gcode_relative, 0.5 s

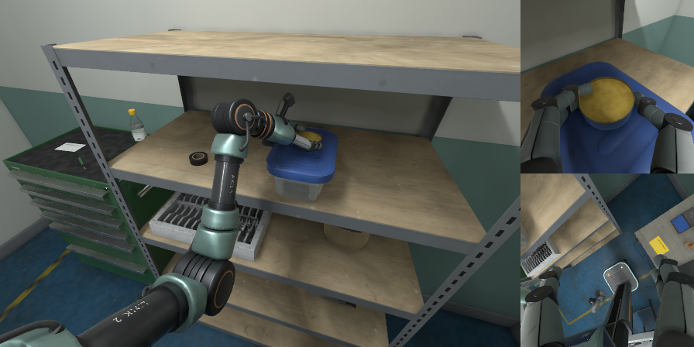R 302 -330 217, 35 8 -93, -48 -84 -26, 126, tips 0 -75 146, 12 74 147, -12 74 147. L 695 70 147, 71 -55 -44, -64 -76 -9, 63, tips 0 44 145, 12 -28 145, -12 -44 147. Camera 137 24 424, 78 24 -58, 29 -96 0

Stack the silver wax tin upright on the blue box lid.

T1 G91 G1 X0.1 Y0.0 Z0.0
T2 G91 G1 X-0.5 Y-0.5 Z-6.7 A0.0 B0.0 C0.0 S48.7
T2 M100 (thumb) 0.0 8.1 1.6
T2 M100 (index) 0.0 -5.7 1.1
T2 M100 (middle) 0.0 -6.2 1.0
